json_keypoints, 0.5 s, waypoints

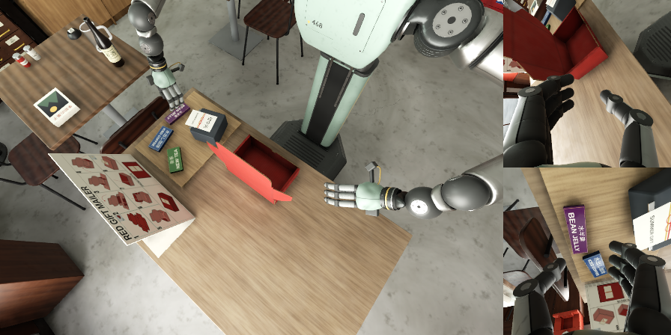R 509 -458 122, 24 9 -97, 6 99 11, 67, tips 0 -43 145, 23 41 147, 0 42 147, -23 42 146. L 439 269 173, 19 -72 -67, -70 38 -61, 40, tips 0 30 145, 23 -28 147, 0 -28 146, -23 -28 147. Base. Camera 729 229 894, -24 -28 -93, -64 77 -6
{"right": {"points": [480.9, -469.3, 238.0, 506.7, -500.9, 117.1, 511.9, -414.8, 126.8], "thumb": [0.0, -42.8, 144.7], "index": [23.0, 41.3, 146.8], "middle": [0.0, 41.7, 146.6], "ring": [-23.0, 41.6, 146.3]}, "left": {"points": [416.6, 355.7, 253.4, 418.0, 280.7, 155.0, 460.0, 257.9, 191.5], "thumb": [0.0, 29.7, 144.8], "index": [23.0, -28.4, 146.5], "middle": [0.0, -28.2, 146.2], "ring": [-23.0, -27.9, 146.7]}, "base": [0.0, 0.0, 0.000]}

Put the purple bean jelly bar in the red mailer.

{"right": {"points": [503.1, -467.1, 142.0, 501.3, -510.2, 21.7, 507.7, -422.6, 22.3], "thumb": [0.0, -43.4, 144.7], "index": [23.0, 42.3, 146.8], "middle": [0.0, 42.5, 146.6], "ring": [-23.0, 42.3, 146.3]}, "left": {"points": [415.8, 355.7, 253.7, 417.3, 280.6, 155.4, 459.2, 257.9, 191.7], "thumb": [0.0, 29.9, 144.8], "index": [23.0, -28.2, 146.5], "middle": [0.0, -28.3, 146.2], "ring": [-23.0, -27.7, 146.7]}}
